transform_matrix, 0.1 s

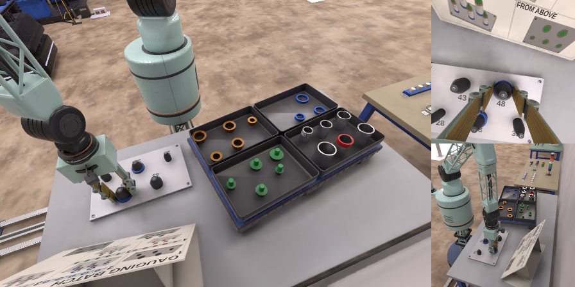R -276 -490 42, 0 0 -100, -100 0 0, 57. Base. Camera -26 -916 666, 16 62 -77, 94 -33 -7
matrix: 0.004 -1.000 0.000 -0.276 -1.000 -0.004 0.000 -0.490 0.000 0.000 -1.000 0.042; gripper: 0.057
base: 0.000 0.000 0.000

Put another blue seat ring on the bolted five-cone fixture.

matrix: 0.004 -1.000 0.001 -0.276 -1.000 -0.004 -0.002 -0.490 0.002 -0.001 -1.000 0.040; gripper: 0.072
